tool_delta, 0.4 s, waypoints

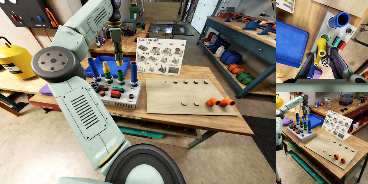R -116 250 545, 0 100 1, 24 1 -97, 24. Base. Camera 519, 0 72 69, 100 0 0

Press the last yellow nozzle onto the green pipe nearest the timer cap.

R466516527499500500493 B500500500
